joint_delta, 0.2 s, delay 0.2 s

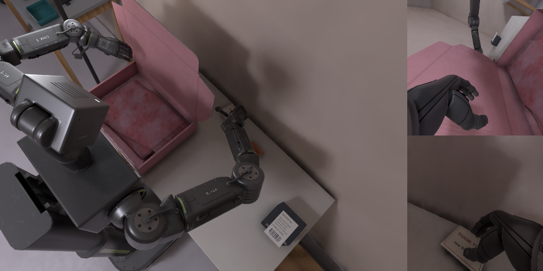R joints 77 21 -111 73 35 -30 103, 634 -24 70, 7 40 -91, 100 -4 5, 31, tips 13 18 105, 18 61 106, 3 61 105, -11 62 102, -23 64 92. L joints 108 110 -119 112 -42 45 80, 396 401 232, 51 -15 -85, -32 88 -34, 40, tips 13 -13 104, 18 -65 105, 3 -66 105, -10 -66 102, -23 -67 92. Torso joints 743. Base. Camera 104 -321 1140, 31 26 -92, 74 -67 6

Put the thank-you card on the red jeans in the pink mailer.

R488447501439510455506511t500493500i500506500m500507500r500506500l499506500 Lt500501500i500501500m500500500r500500500l500501500 B500500500
